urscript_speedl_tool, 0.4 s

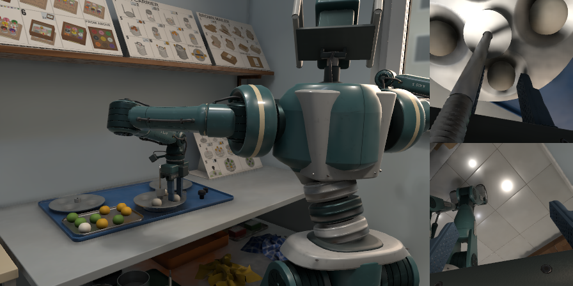R 602 148 1190, 0 100 0, 97 0 26, 110. L -134 369 1145, 1 100 0, 48 -1 88, 40. Base. Camera 419, 0 15 99, 100 -2 0

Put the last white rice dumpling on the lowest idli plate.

speedl(in_tool([0.000, 0.000, 0.000, 0.00, 0.00, 0.00]), a=5) # right
rq_move(0) # right
speedl(in_tool([0.009, -0.069, -0.093, 0.00, 0.00, 0.00]), a=5) # left
rq_move(153) # left
set_base([0.000, 0.000, 0.000])
